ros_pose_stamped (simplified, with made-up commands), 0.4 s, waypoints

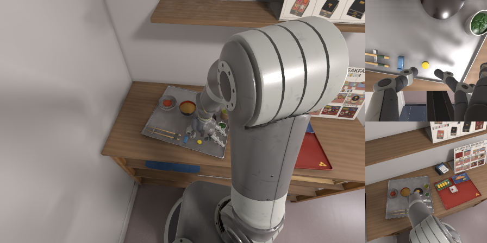R 411 150 66, 0 0 -100, 2 -100 0, 40, tips 0 -32 176, 30 124 157, 0 31 178, -30 118 163. Base. Camera 11 170 766, 56 11 -82, 19 -98 0
pose: {position: {x: 0.4107, y: 0.1499, z: 0.0658}, orientation: {x: -1.000, y: -0.008, z: 0.000, w: 0.001}}
gripper: {position: 0.0398}
thumb: {thumb_x: 0.0000, thumb_y: -0.0325, thumb_z: 0.1759}
index: {index_x: 0.0303, index_y: 0.1245, index_z: 0.1570}
middle: {middle_x: 0.0000, middle_y: 0.0306, middle_z: 0.1777}
ring: {ring_x: -0.0303, ring_y: 0.1180, ring_z: 0.1628}
base: {forward: 0.0000, left: 0.0000, turn_left: 0.000}

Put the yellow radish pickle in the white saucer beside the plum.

pose: {position: {x: 0.4108, y: 0.1502, z: 0.0609}, orientation: {x: -1.000, y: -0.008, z: 0.000, w: 0.001}}
gripper: {position: 0.0400}
thumb: {thumb_x: 0.0000, thumb_y: -0.0326, thumb_z: 0.1759}
index: {index_x: 0.0303, index_y: 0.1245, index_z: 0.1569}
middle: {middle_x: 0.0000, middle_y: 0.0307, middle_z: 0.1776}
ring: {ring_x: -0.0303, ring_y: 0.1250, ring_z: 0.1564}
base: {forward: 0.0003, left: 0.0000, turn_left: 0.001}
